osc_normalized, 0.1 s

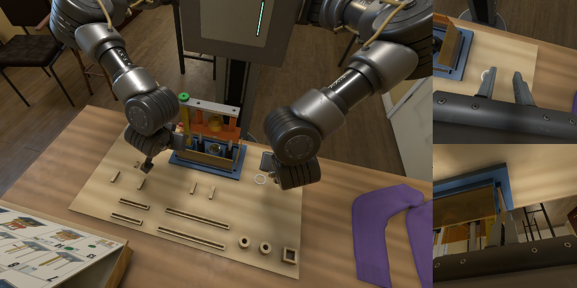R 443 -95 893, -61 -1 -79, 0 -100 1, 3. L 461 222 915, -57 1 -82, 0 100 1, 31. Base. Camera 829 128 1442, -59 -14 -80, -26 96 2

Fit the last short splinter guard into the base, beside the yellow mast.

[-0.005, 0.000, -0.011, -0.001, -0.026, 0.001, 1.00, 0.000, 0.000, 0.000, 0.000, 0.000, 0.000, 0.44, 0.000, 0.000, 0.000]
